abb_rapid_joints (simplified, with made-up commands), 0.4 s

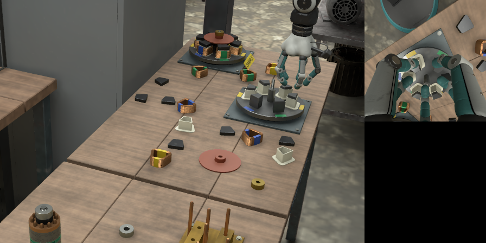R joints 4 14 142 -1 24 -8, 379 -21 997, -1 -1 -100, 100 9 -1, 51, tips 0 -34 146, 33 -11 146, 20 27 146, -20 27 146, -32 -11 147. Torso joints 804. Base. Camera 219 1644 1707, 26 -84 -47, -94 -32 6
MoveAbsJ [3.5,14.3,142.2,-1.0,24.2,-7.6], v10, fine, tool0;
g_MoveTo 51.2;
Set_thumb [0.0,-33.7,146.5];
Set_index [32.5,-10.8,146.4];
Set_middle [19.6,27.1,146.2];
Set_ring [-20.0,27.0,146.5];
Set_little [-32.4,-10.7,146.8];
Set_torso [804.4];
Set_base [0.0,0.0,0.0];

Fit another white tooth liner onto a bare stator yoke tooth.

MoveAbsJ [-12.9,16.1,142.7,-0.2,21.4,-4.2], v300, fine, tool0;
g_MoveTo 51.3;
Set_thumb [0.0,-33.8,146.5];
Set_index [33.3,-11.2,146.4];
Set_middle [19.3,26.9,146.2];
Set_ring [-20.1,27.2,146.4];
Set_little [-32.8,-10.7,146.8];
